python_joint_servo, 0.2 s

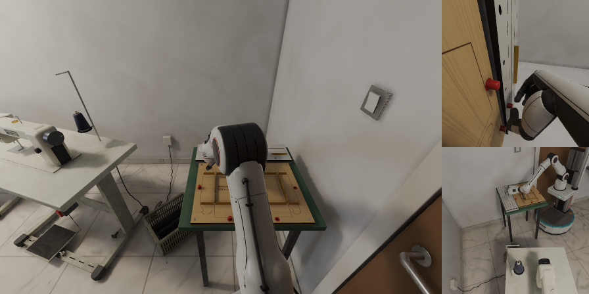R joints 9 35 97 -110 64 46, 678 -332 852, -28 -80 -53, 92 -39 10, 7, tips 24 46 154, 25 87 157, 9 62 105, -14 58 90, -31 57 83. Torso joints 390. Base. Head -23 36. Camera 23 122 1473, 74 -32 -59, -39 -92 0
arm.servo_j([0.150, 0.620, 1.692, -1.922, 1.113, 0.800])
arm.gripper.move(0.007)
arm.move_thumb(0.024, 0.046, 0.154)
arm.move_index(0.025, 0.087, 0.157)
arm.move_middle(0.009, 0.062, 0.105)
arm.move_ring(-0.014, 0.058, 0.090)
arm.move_little(-0.031, 0.057, 0.083)
torso.move(0.390)
base.move(0.000, 0.000, 0.000)
head.move(-0.400, 0.627)

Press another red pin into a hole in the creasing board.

arm.servo_j([0.148, 0.600, 1.685, -1.886, 1.104, 0.774])
arm.gripper.move(0.006)
arm.move_index(0.025, 0.085, 0.157)
arm.move_ring(-0.014, 0.058, 0.092)
